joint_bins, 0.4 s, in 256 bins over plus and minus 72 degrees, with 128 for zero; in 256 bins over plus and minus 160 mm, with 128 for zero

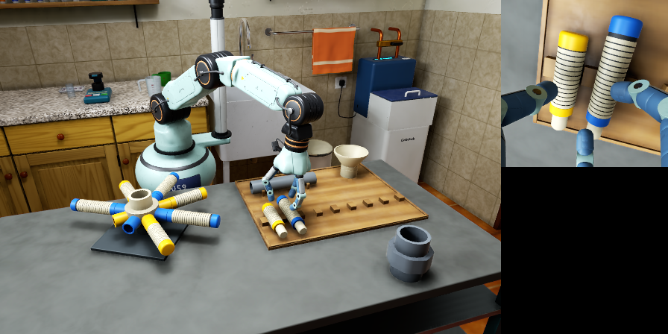R joints -21 50 49 -8 82 -45, 603 206 85, -6 -13 -99, 37 92 -14, 56, tips 0 -37 147, 31 18 146, -31 19 146. Torso joints 311. Base. Camera 1371 -152 594, -85 29 -44, 33 94 -2

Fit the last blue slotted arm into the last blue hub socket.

120 133 121 120 130 109 102 128 128 128 128 128 128 128 128 128 128 128 128 128
